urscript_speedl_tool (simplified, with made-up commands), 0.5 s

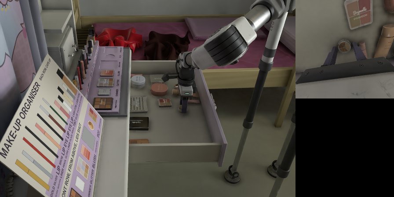R 166 780 1040, 0 100 0, -2 0 100, 49. Base. Camera 804, 1 58 81, 100 -2 0

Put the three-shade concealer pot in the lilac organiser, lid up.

speedl(in_tool([-0.001, 0.000, 0.020, 0.00, 0.00, 0.00]), a=5)
rq_move(141)
set_base([0.000, 0.000, 0.000])
